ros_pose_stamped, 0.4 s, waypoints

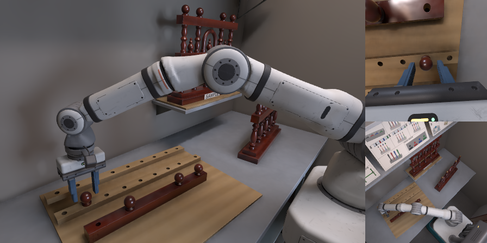R 627 444 64, 0 0 -100, 12 99 0, 47. Base. Camera 94 684 494, 59 -72 -36, -76 -65 6
pose: {position: {x: 0.6274, y: 0.4443, z: 0.0642}, orientation: {x: -0.062, y: -0.998, z: -0.001, w: 0.001}}
gripper: {position: 0.0475}
base: {forward: 0.0000, left: 0.0000, turn_left: 0.000}

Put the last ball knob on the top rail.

pose: {position: {x: 0.6274, y: 0.4447, z: 0.0449}, orientation: {x: -0.062, y: -0.998, z: -0.002, w: 0.001}}
